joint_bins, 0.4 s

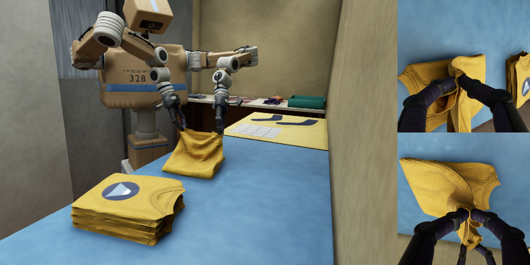R joints 111 -10 -109 107 -61 -16 74, 367 43 935, 39 25 -89, -65 75 -8, 0, tips 0 -1 144, 0 16 145. L joints 99 38 -106 112 -49 -20 -68, 482 152 937, 47 -33 -82, 54 -62 56, 0, tips 0 0 144, 0 -16 144. Torso joints 497. Base. Camera 1227 -349 1169, -85 46 -26, 47 88 2

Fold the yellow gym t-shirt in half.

109 113 116 118 135 109 129 0 128 128 128 128 128 128 118 131 118 122 134 131 115 0 128 128 128 128 128 128 128 128 128 128
